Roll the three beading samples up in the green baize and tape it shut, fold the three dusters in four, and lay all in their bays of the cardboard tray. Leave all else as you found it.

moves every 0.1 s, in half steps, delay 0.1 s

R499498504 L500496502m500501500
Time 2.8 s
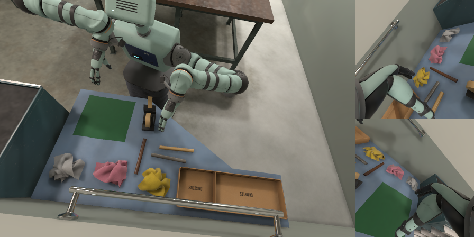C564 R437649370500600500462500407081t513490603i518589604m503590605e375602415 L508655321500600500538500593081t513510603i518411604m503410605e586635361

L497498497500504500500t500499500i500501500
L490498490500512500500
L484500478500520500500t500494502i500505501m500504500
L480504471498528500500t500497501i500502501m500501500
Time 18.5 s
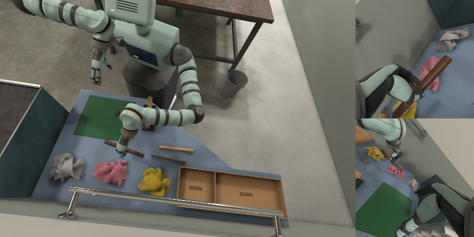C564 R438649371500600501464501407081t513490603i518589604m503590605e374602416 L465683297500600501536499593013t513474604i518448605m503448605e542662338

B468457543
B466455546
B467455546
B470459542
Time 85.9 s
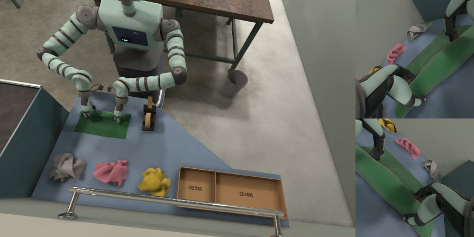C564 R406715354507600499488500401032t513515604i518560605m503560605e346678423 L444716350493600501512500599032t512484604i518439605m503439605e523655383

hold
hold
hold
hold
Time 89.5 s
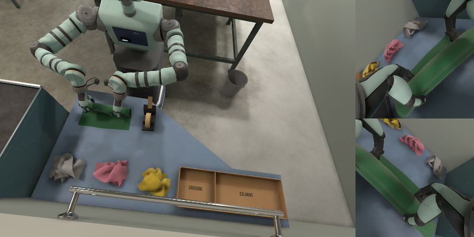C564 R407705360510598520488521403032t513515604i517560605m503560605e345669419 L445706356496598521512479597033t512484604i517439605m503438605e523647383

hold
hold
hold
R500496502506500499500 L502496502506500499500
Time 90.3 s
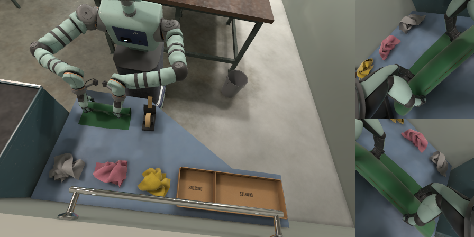C564 R407705361511594532489533406032t513515604i517560605m503560605e347667417 L445705356498594534511467594033t512484604i517439605m503438605e522647382

R501492504527500498500 L501494504527500498500
R501494504528500496500 L502492502527500498500
R502494502528500496500 L502494502527500498500
R502496502527500498500 L501496504528500496500
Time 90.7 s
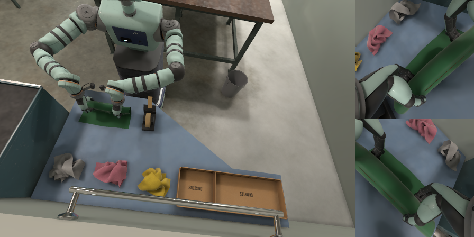C564 R407704362514585551490553416032t513515604i517560605m503560605e351663413 L445704357499585553510447584033t512484604i517439605m503438605e518647382

R502496502527500498500 L501496504528500496500
R502496502527500498500 L502496502527500498500
R502496502528500496500 L502498502527500498500
R501498504528500496500 L502498502525500497500
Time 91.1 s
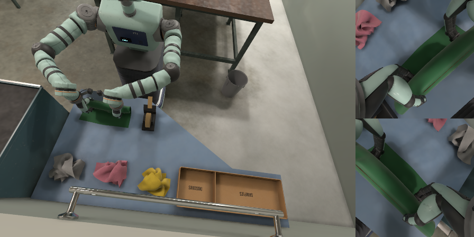C564 R407704363516571568491570429032t512516604i517559605m503560605e356661409 L445704358501571571509430571033t512484604i517439605m503438605e513649382

R501498504527500498500 L501498504526500495500
R501498504527500498500 L501498504528500496500
R502498502525500497500 L501498504525500497500
R502498502519500498500 L501498504519500498500
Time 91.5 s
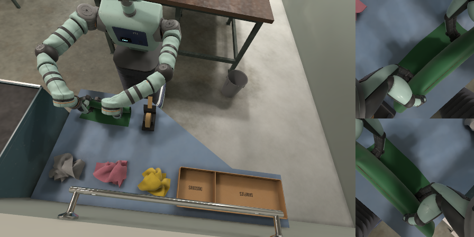C564 R407704364517555582493584446032t512516604i517559605m503560605e362659405 L445704359503554584507416554033t512484604i517439605m503438605e505651382

R502496502513500499500 L501498504513500499500e466522505
R501496504508500500500 L503498505506500499500
hold
hold
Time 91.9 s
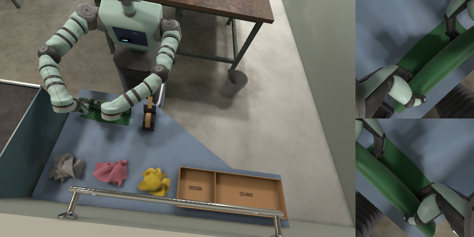C564 R407703364518547587494588453031t512516604i517559605m503560605e366658403 L445704359503546589506411546033t512484604i517439605m503438605e500654383

L502496502
hold
hold
hold
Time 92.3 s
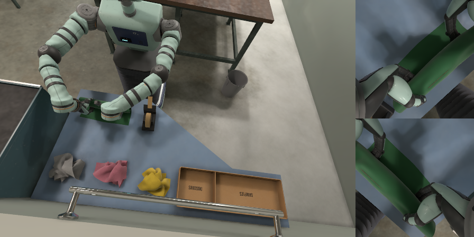C564 R407703364518547586494588453031t512516604i517559605m503560605e366658403 L445704359503547588506412546033t512484604i517439605m503438605e499654383

L503496505
R501498504
hold
hold
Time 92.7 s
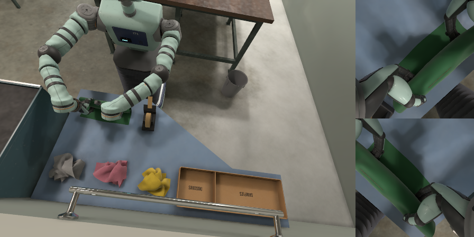C564 R407704364518547586494588453031t512516604i517559605m503560605e366658403 L445704359503547588506412546033t512484604i517439605m503438605e500654383

hold
hold
hold
hold
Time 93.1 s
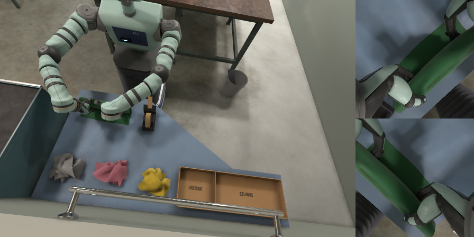C564 R407704364518547586494588453031t512516604i517559605m503560605e366658403 L445704359503547588506412546033t512484604i517439605m503438605e500654383

hold
hold
hold
hold
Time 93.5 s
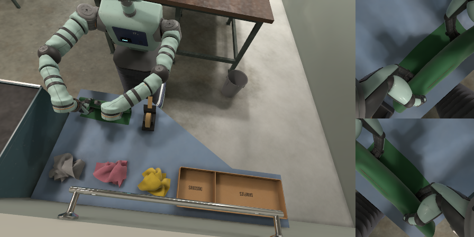C564 R407704364518547586494588453031t512516604i517559605m503560605e366658403 L445704359503547588506412546033t512484604i517439605m503438605e500654383

hold
hold
hold
hold
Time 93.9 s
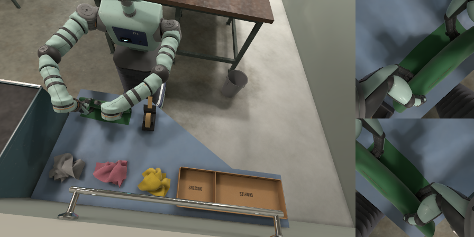C564 R407704364518547586494588453031t512516604i517559605m503560605e366658403 L445704359503547588506412546033t512484604i517439605m503438605e500654383

hold
hold
hold
hold
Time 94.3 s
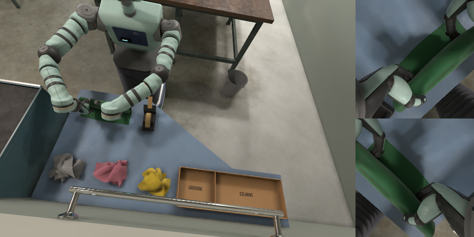C564 R407704364518547586494588453031t512516604i517559605m503560605e366658403 L445704359503547588506412546033t512484604i517439605m503438605e500654383

hold
hold
hold
Rt501511497i500493498m500495499 Lt502485497i500510498m500506499
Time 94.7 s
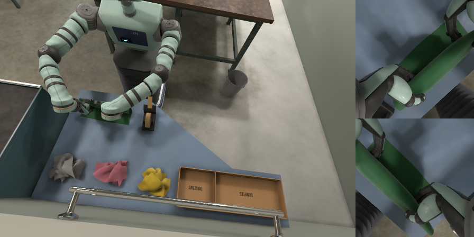C564 R407704364518547586494588453014t513527602i517552603m503555604e366658403 L445704359503547588506412546018t513474603i517446604m504441604e500654383

Rt501506499i500495500m500496500 Lt501493499i500506499m500504500
Ri500495500 Li500506499m500504500
Rm500497500 Lt500495499m500504500
Rt500502500 Lt500497499i500505499
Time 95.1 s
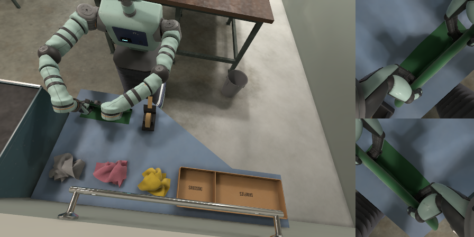C564 R407704364518547587494588453005t514532602i517549604m503551604e366658403 L445704359503547588506412547008t514468602i517449604m504447604e500654383

Rt500500501i500498500m500499501 Lt500499500i500503499m500501500
Rt500498501i500499500 Lt500502501i500502500m500500501
Rt500497501 Lt500503501i500501500m500499501
Lt499506502i500499501m500498501
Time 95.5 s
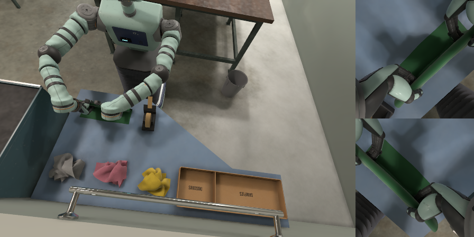C564 R407704364518547587494588453006t513530603i517548604m503550604e366658403 L445704359503547588506412547008t513470603i517450604m504448605e500654383

Rt500498501i500500501 Lm500499500
Rt500498501i501501501 Li500497501m500499500
Lt500503500i500496500m500498500
hold
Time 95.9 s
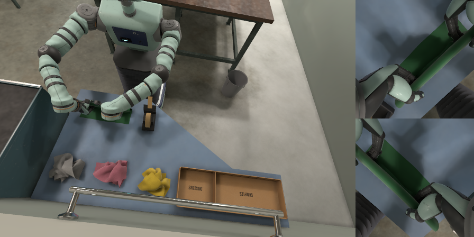C564 R407704364518547587494588453009t513527604i518549605m503550605e366658403 L445704359503547588506412547015t513475605i517447605m504446605e500654383

hold
hold
Rt500499500
R502500502 L502500502
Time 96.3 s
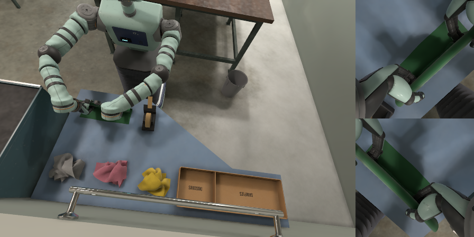C564 R407704364518547587494588453010t513527604i518549605m503550605e366658403 L445704359503547588506412547019t513477604i517445605m503445605e500654383

R502502502 L502502502
R500500502498500500500i500504500m500503500 L502502502
R500498502t500497500i500506500m500506500
hold
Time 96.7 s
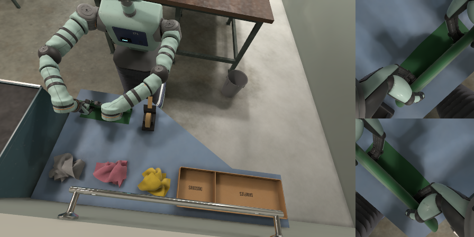C564 R407704364518547586494588453013t513526604i518551605m503551605e366659403 L445705359503547588506412547019t513477604i517445605m503445605e499655383

hold
hold
hold
R502496509496500501500m500501500 L502496509496500501500t500501500m500499500
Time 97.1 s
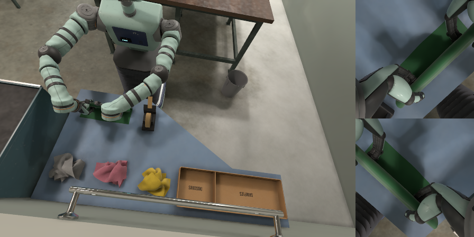C564 R407704364518547586494588453019t513523604i518555605m503555605e366659403 L445705359503547588506412547019t513477604i517445605m503445605e499655383

R503496513492500500500t500502500i500499500 L503496515492500500500i500499500
R504494519489500502500t500501500 L506494520487500501500
R503494523487500503500t500499500i500501500 L505494524485500503500t500502500i500499500m500499500
R505494526481500502500t500497500i500502500m500501500 L505494526481500502500
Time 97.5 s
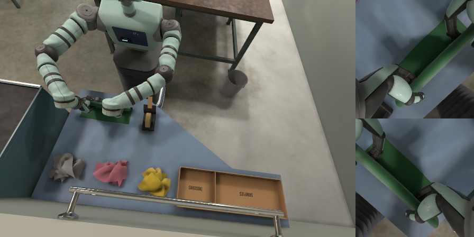C564 R408704366517553583493584447019t513524604i518555605m503556605e362659405 L446704362503553584507416553021t512477604i517444605m503444605e505654382

R505492526477500501500t500497500i500503500 L504492528477500503500i500499500m500498500
R502488519475500503500 L503488521475500503500m500499500
R502486511475500503500t500498500m500502500 L504486511475500503500t500501500i500498500m500499500
R502482502473500502500 L502482500472500504500m500499500
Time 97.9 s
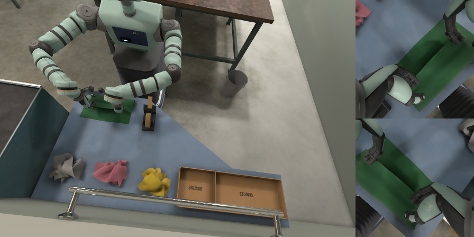C564 R408703370516568571492573432024t513521604i518558605m503557605e354659410 L446703366502568573508427568024t512479604i517443605m503442605e515651382

R499476494472500504500t500498500i500501500 L500476492472500504500t500502500
R499474487472500504500 L499474487472500504500m500499500
R499476485472500504500i500502500m500501500 L501474486472500504500i500499500m500499500
R499482485472500504500 L499480485471500502500m500499500
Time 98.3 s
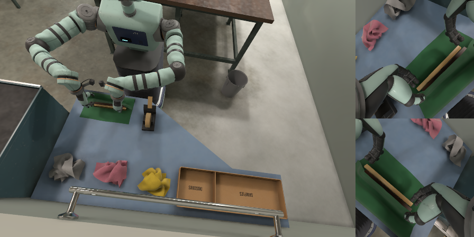C564 R408699368514582555490557418027t513520604i518559605m503559605e349657413 L446700363499582557510443582027t512480604i517441605m503441605e519647382

R499488485471500502500t500499500e492516508 L499488485471500502500t500501500i500499500m500499500
R498492483471500502500e494522507 L498494483472500504500m500499500
R498496481472500504500t500498500i500501500m500501500 L498498481472500504500t500502500i500499500m500499500
R500500480470500504500 L500500480470500504500m500499500
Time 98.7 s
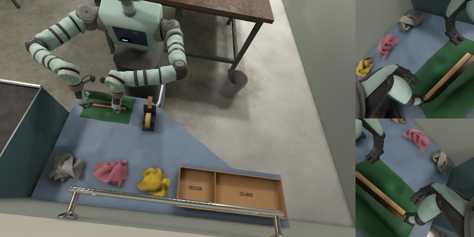C564 R407698363512593536489537408028t513519604i518560605m503560605e347659415 L445698358497593538511463592028t512481604i517440605m503440605e522645383

R500502480470500504500m500502500 L500500480470500504500i500499500m500499500
R498502481470500504500 L498502481470500504500i500499500m500499500
R498504483472500504500 L498506483472500504500
R500510484475500503500 L499510485475500503500
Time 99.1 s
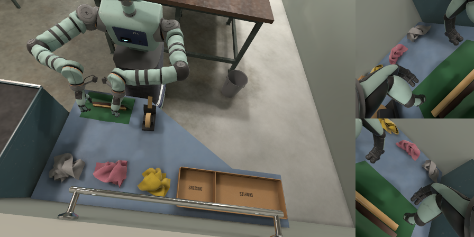C564 R407699357509599514488515402031t513518604i518561605m503562605e346663417 L444699353495599516512485598031t512482604i518439605m503439605e524646383

R501514486479500501500 L499514485479500501500
R500514492485500501500 L500514490485500503500
R499512496489500502500 L501512496491500502500
R500506498
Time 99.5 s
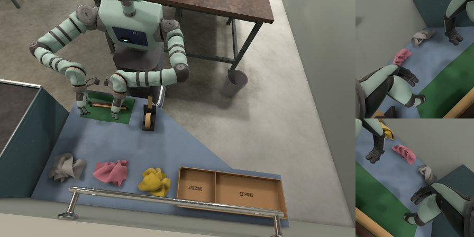C564 R406703354507600501488501401031t513518604i518561605m503562605e345668419 L444703349493600502512499599031t512482604i518439605m503439605e524649383

L502500502498500500500
L502498502
hold
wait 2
L500496500
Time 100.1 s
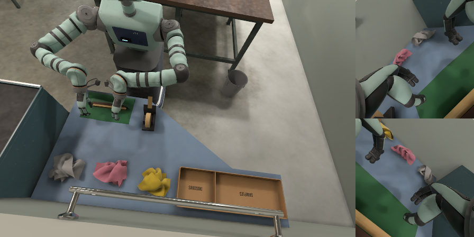C564 R406703353507600499488500401031t513518604i518561605m503562605e345669420 L444703349493600501512500599031t512482604i518439605m503439605e524650383

hold
hold
R502496500
hold
hold
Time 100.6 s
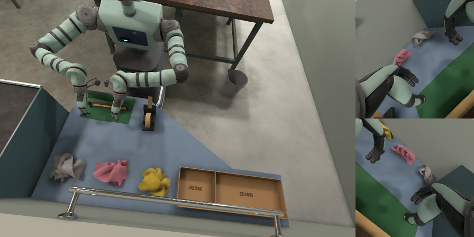C564 R406703353507600499488500401031t513518604i518561605m503562605e345669420 L444703349493600501512500599031t512482604i518439605m503439605e524650383

R498508502t500502500i499499500 L500510500t501498500i500501500m500501500
R496522501t501506499i499496499m500499500 L498522500t501494499i500504499m500502499
R496530501t500502500i500498500m500497500 L498530500t501500500i501500500m500501500
R496532499t500504500i500497500m500499500 L498534500t501495500i500503500m500502500
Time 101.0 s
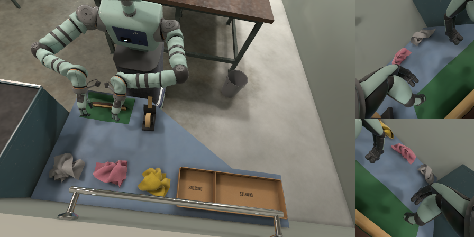C564 R406706353507600499488500401029t513520604i518560605m503562605e345671420 L444706348493600501512500599028t513481604i517440605m503439605e523652383

R498532500t500499501i500500501m500499501 L498532500t500501501i500500501
R500526502t500502500i500498500m500499500 L500526502t500497500i500502500
R502516502t500498500i500501500 L502516502t499502500i500500501
R502508502m500499500 L502508502i500501500
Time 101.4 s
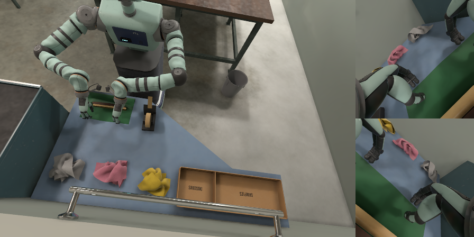C564 R405714353507600499488500401025t513521604i518558605m503560605e345675422 L443714348493600501512500599025t513479604i518441605m503441605e522657383

L502502502t500502500i500499500
R502500502 Li500500499
hold
hold
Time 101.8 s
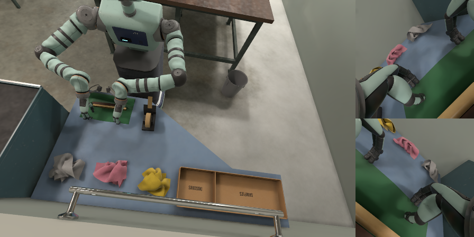C564 R405715353507600499488500401026t513520604i518559605m503559605e345676422 L443715348493600501512500599026t513480604i518441605m503441605e522658383

hold
L502498502
R502498502 L502500502
R502500502
L500498502
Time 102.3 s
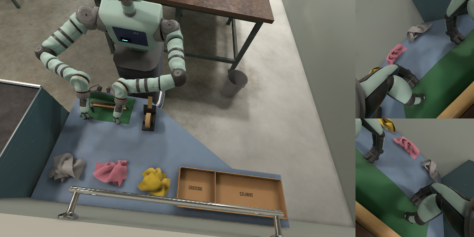C564 R405716353507600499488500401027t513520604i518559605m503559605e345676422 L443716348493600501512500599026t513480604i518442605m503441605e523658383

R502500500 L500500502
Rt500502500i500498500m500498500 Lt500498500i500501500m500502500
R500500502t500503500m500499500 Lt500497500m500501500
Rt501511498i500493498m500497499 Lt501489498i500506499m500503499
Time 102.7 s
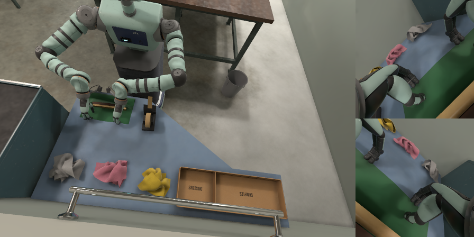C564 R405716352507600499488500401025t513521604i518558605m503558605e345676422 L443716348493600501512500599025t513479604i518442605m503442605e522659383

R502500502t501518495i500488497m500494499 L502500502t501482495i499511498m500505499
R502500502t502519493i500488496m500493498 Lt502481493i499512496m500507498
R502500502t501511496i500493498m500495499 L502500502t501488496i500508498m500505499
Rt499488504i500507503m500503502 Lt499512504i501493503m500498502
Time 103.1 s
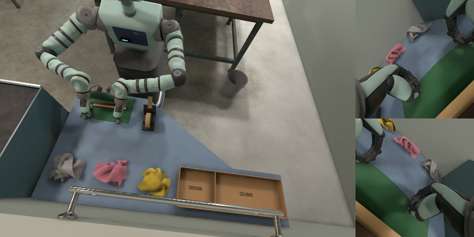C564 R405716353507600499488500401000t514538599i518547602m503551603e345676422 L443716348493600501512500599000t514462599i517453602m503448603e522659383

Ri500508503m500505503
R500500502t499490504i500505502m500503503 L500500502t499511504i500496502m500498503
R500502500t500502500i500499500m500501501 Lt500500501i499500500m500498501
Rt501512497i500493498m500498500 Lt500492498i500504499m500501500
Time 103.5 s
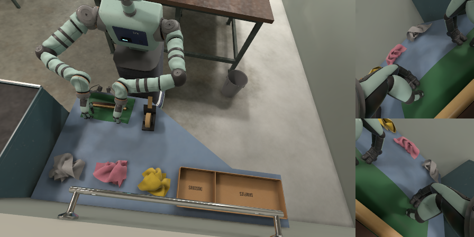C564 R405716353507600499488500401012t513527604i518552605m504552604e345677422 L443716348493600501512500599013t513473604i518448605m503448604e522659383

Rt501516495i499490497m500497499 Lt501488497i500507498m500502500
Rt501514495i499491497m500496499 Lt501489497m500502500
Rt501512495i499492497m500497499 Lt501487495i500509497m500504499
Rm500497500 Lt501488495i499508497m500504499
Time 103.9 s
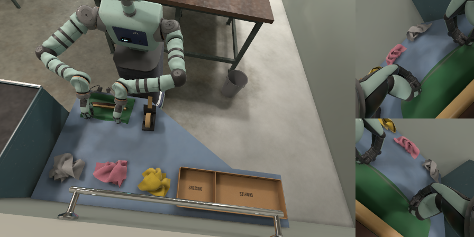C564 R405716352507600499488500401000t513536602i517547603m504549603e345677422 L443716348493600501512500599000t514463602i518454603m504450603e522659383

Rt502512495i500491497 Li499508497m500504499
Rt502513495m500497500 Lt501490495
Rt502513494i500490496 L502502500t501489495i500509496m500504499
Rt502513494i500489496m500497499
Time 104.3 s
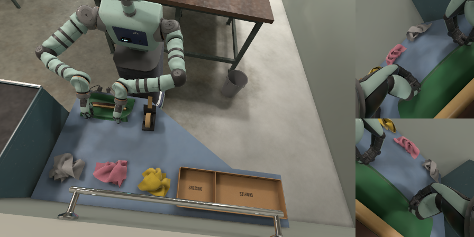C564 R405716353507600499488500401000t513537602i517547604m503547603e345677422 L443716348493600501512500599000t513461601i517455604m503452603e522659383

Rt502513494
Rm500497499
Rt502512495
hold
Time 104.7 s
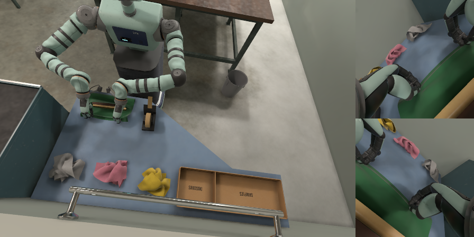C564 R405716353507600499488500401000t513540601i518546604m503546603e345677422 L443716348493600501512500599000t513461601i518455603m503453603e522659383

Ri498489496
Rt502512495m501496499 L502504500
Ri499489495
Ri500489495
Rt503512494i499488495m500496498
R500500500
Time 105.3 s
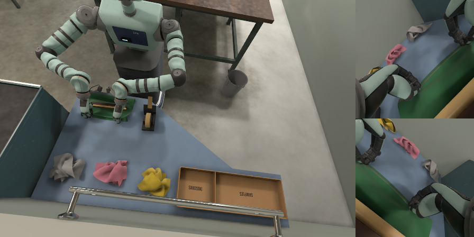C564 R405716353507600499488500401000t513540602i518545604m504546604e345677422 L443716348493600501512500599000t513461601i518455603m503453603e522659383

Rt502513494 L502502500
R501498496 L503498497
R500494490 L506494491
R502492484m500495498 L507492485498498500500
